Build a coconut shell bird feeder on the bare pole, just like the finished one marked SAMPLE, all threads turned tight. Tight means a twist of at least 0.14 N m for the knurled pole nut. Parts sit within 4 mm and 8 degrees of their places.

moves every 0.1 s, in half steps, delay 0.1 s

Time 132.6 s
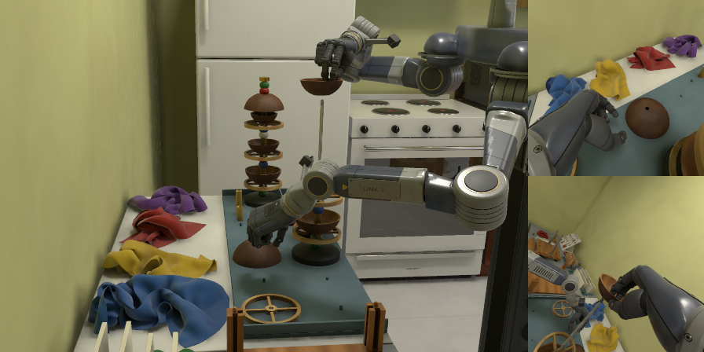C516 R540541589469581450457441431000t514539624i523555625m505553626r490543556l478542550e569543707 L503629554501591542600500497017t515476624i515430626m507457574r490460566l479461560e600581496

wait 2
R503500499502500501500
R506502496504500502500
R507506494505500504500
R507508494505500504500
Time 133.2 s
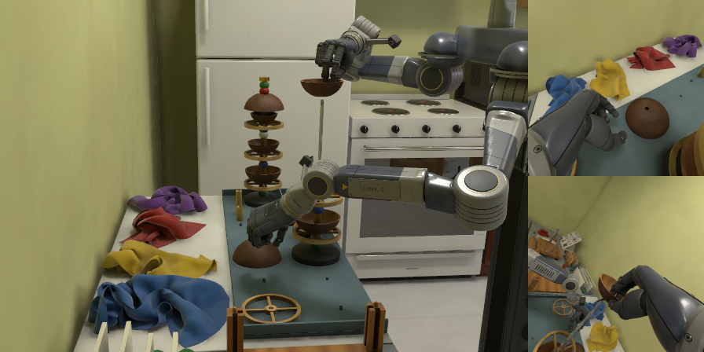C516 R541541589468582452458442430000t514539624i523555625m505553626r490543556l478542550e569542706 L503629554501591542600500497017t515476624i515430626m507457574r490460566l479461560e600581496

R505504498
hold
hold
hold
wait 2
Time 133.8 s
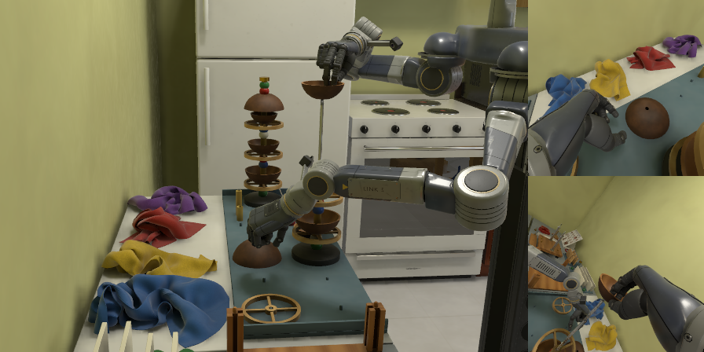C516 R541542588467582453459443429000t514539624i523555625m505553626r490543556l478542550e568541706 L503629554501591542600500497017t515476624i515430626m507457574r490460566l479461560e600581496

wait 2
R504502502
R504504502
R504506502
R503508499
R503508499
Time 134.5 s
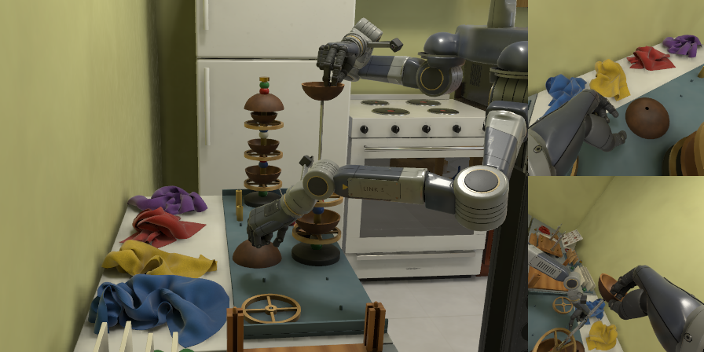C516 R541543589467582453459443429000t514539624i523555625m505553626r490543556l478542550e568542706 L503629554501591542600500497017t515476624i515430626m507457574r490460566l479461560e600581496

R502506501
R502506501
R504504502
hold
